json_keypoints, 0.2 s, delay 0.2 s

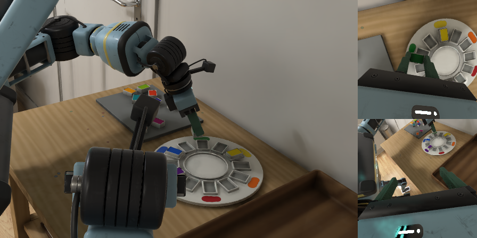R 388 -204 1088, 14 79 -60, 98 -19 -2, 110. L 645 247 881, 41 -5 -91, -11 -99 0, 35. Base. Camera 304 -690 1474, 26 83 -50, 96 -26 6
{"right": {"points": [371.1, -298.9, 1159.4, 324.7, -191.9, 1088.7, 452.2, -216.9, 1086.5]}, "left": {"points": [595.4, 252.0, 989.8, 642.0, 219.3, 880.6, 648.2, 273.8, 880.8]}, "base": [0.0, 0.0, 0.000]}

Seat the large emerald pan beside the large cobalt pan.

{"right": {"points": [371.1, -298.9, 1159.4, 324.6, -191.8, 1088.7, 452.2, -216.9, 1086.5]}, "left": {"points": [609.1, 238.3, 979.9, 652.9, 202.3, 871.2, 663.7, 251.1, 870.9]}, "base": [0.0, 0.1, 0.000]}
